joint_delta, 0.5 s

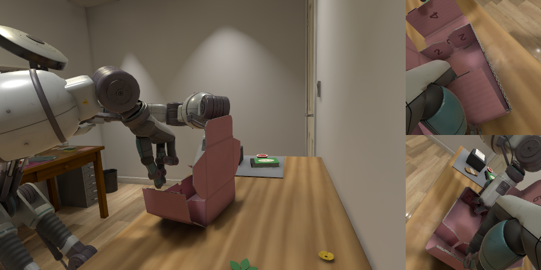R joints 111 55 -69 103 102 -69 -36, 733 -183 152, 12 -2 -99, 19 98 0, 0, tips 21 40 155, 26 57 153, 9 56 79. L joints 114 29 -79 85 91 -86 -38, 778 64 57, 1 40 -91, 4 91 40, 1, tips 16 -33 153, 29 -54 152, 7 -56 138. Torso joints 364. Base. Camera 1033 -727 351, -32 93 -16, 95 32 -6

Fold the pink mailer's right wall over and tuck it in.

R371597591497708638309510t500496498i497519502m500498512 L504498495501492496506499t508468490i499515492m500505498 T499 B500500500
